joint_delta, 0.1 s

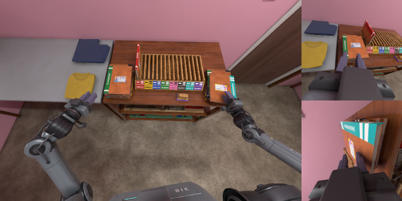R joints -42 70 -6 101 29 -11 159, 445 -557 112, 92 -15 -37, -36 6 -93, 28. L joints -6 12 26 129 -67 -37 47, 495 273 255, 83 -34 -44, -37 -93 1, 28. Torso joints 462. Base. Camera 215 -8 790, 36 -5 -93, -14 -99 0

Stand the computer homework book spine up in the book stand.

R400482588530518519483500 L500502501503497500505500 T499 B500500500
